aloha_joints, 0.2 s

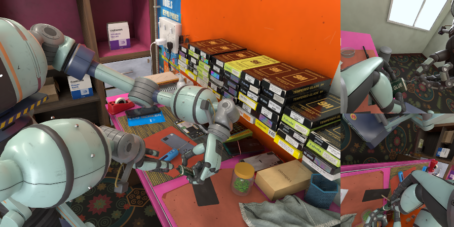R joints 101 22 -115 107 92 -26 -101, 513 86 202, 68 53 -51, -73 39 -57, 0, tips 15 37 125, 24 53 125, 6 51 125, -10 41 62. L joints 53 23 -36 60 95 -95 -13, 555 116 161, -68 -34 -65, -54 83 13, 19, tips 17 -22 107, 17 -69 108, 6 -43 70, -10 -41 62. Torso joints 417. Camera 687 -360 671, -29 79 -53, 94 34 0
[0.932, 0.395, -0.632, 1.041, 1.662, -1.656, -0.234, 0.20, 0.017, -0.022, 0.107, 0.017, -0.069, 0.108, 0.006, -0.043, 0.070, -0.010, -0.041, 0.062, 1.766, 0.381, -2.003, 1.860, 1.608, -0.447, -1.756, 0.00, 0.015, 0.037, 0.125, 0.024, 0.053, 0.125, 0.006, 0.051, 0.125, -0.010, 0.041, 0.062, 0.417]

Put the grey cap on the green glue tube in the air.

[0.933, 0.394, -0.632, 1.041, 1.662, -1.656, -0.235, 0.18, 0.017, -0.024, 0.107, 0.017, -0.067, 0.107, 0.006, -0.043, 0.069, -0.010, -0.041, 0.062, 1.757, 0.376, -2.001, 1.847, 1.612, -0.447, -1.767, 0.00, 0.016, 0.040, 0.123, 0.023, 0.050, 0.124, 0.006, 0.051, 0.125, -0.010, 0.041, 0.062, 0.417]
